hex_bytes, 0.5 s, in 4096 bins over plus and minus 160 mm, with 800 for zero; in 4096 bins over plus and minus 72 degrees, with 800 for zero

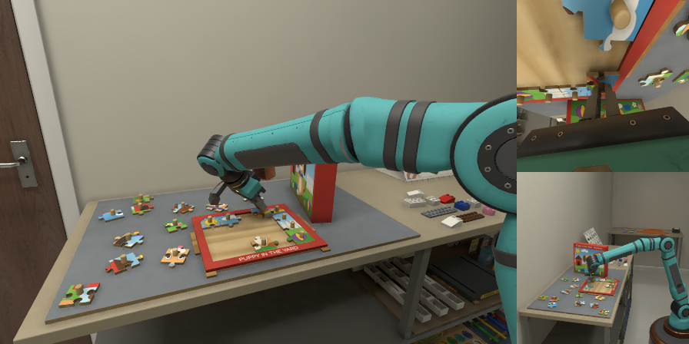R 11 352 746, 48 79 38, -63 1 78, 10. Camera 400, 0 31 95, 100 -1 0

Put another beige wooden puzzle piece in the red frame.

8407FA84B800800800FEE
